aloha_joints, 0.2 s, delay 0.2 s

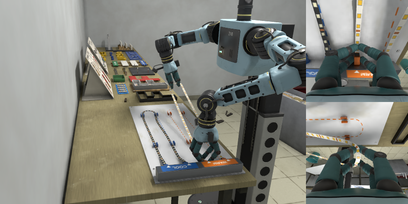R joints 69 49 -77 122 -86 100 -18, 321 -149 147, -31 0 -95, 0 -100 0, 0, tips 18 -3 130, 19 6 131, -19 2 130, -19 -7 130. L joints 53 85 -83 115 73 -65 35, 358 377 21, 0 0 -100, -100 -2 0, 0, tips 19 9 128, 19 -4 126, -19 -13 130, -19 14 130. Torso joints 775. Base. Camera 714 1182 542, -19 -92 -33, -98 20 1
[0.932, 1.477, -1.455, 2.008, 1.276, -1.127, 0.613, 0.00, 0.019, 0.009, 0.128, 0.019, -0.004, 0.126, -0.019, -0.013, 0.130, -0.019, 0.014, 0.130, 1.202, 0.861, -1.348, 2.122, -1.508, 1.744, -0.310, 0.00, 0.018, -0.003, 0.130, 0.019, 0.006, 0.131, -0.019, 0.002, 0.130, -0.019, -0.007, 0.130, 0.775, 0.000, 0.000, 0.000]

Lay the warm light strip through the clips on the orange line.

[0.932, 1.477, -1.455, 2.008, 1.276, -1.127, 0.614, 0.30, 0.019, 0.024, 0.131, 0.019, -0.025, 0.131, -0.019, -0.025, 0.131, -0.019, 0.025, 0.131, 1.202, 0.861, -1.348, 2.122, -1.508, 1.744, -0.311, 0.00, 0.018, 0.026, 0.110, 0.019, -0.036, 0.095, -0.019, -0.036, 0.095, -0.019, 0.033, 0.097, 0.775, 0.000, 0.000, 0.000]
